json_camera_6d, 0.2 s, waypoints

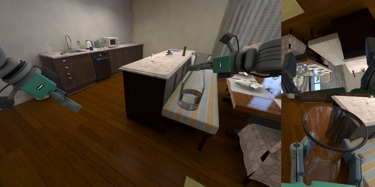R 236 -113 451, -47 -11 87, 87 -25 44, 54. L -247 29 376, 34 53 78, -77 -32 55, 116. Base. Head 0 30. Camera 408, 0 -87 -50
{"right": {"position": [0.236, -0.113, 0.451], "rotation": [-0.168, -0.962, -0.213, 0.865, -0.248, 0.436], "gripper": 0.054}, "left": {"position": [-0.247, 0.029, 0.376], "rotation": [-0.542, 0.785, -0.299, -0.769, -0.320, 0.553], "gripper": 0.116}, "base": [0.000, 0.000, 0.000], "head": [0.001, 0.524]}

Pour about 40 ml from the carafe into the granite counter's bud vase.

{"right": {"position": [0.240, -0.112, 0.453], "rotation": [-0.164, -0.963, -0.214, 0.871, -0.243, 0.428], "gripper": 0.044}, "left": {"position": [-0.244, 0.030, 0.378], "rotation": [-0.546, 0.782, -0.301, -0.769, -0.324, 0.551], "gripper": 0.116}, "base": [0.077, 0.095, -0.076], "head": [0.002, 0.531]}
